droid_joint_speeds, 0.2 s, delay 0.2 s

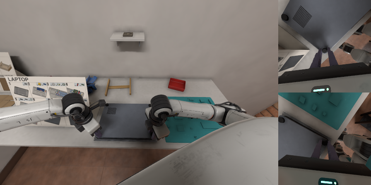R joints 29 43 -54 135 -129 108 165, 284 -173 846, 1 0 -100, -100 6 -1, 25. L joints 87 27 -109 104 -97 71 -166, 407 92 846, 0 1 -100, -90 -43 0, 24. Torso joints 400. Base. Head -24 47. Camera 143 -32 1369, 62 -28 -73, -41 -91 0

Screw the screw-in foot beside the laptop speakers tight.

[0.34, 0.14, -0.35, 0.01, 0.18, -0.22, -1.98, 0.81, -0.04, 0.03, 0.08, 0.01, -0.02, 0.05, 2.13, 0.81, -0.007, 0.000, 0.000, 0.00, 0.00, 0.00]
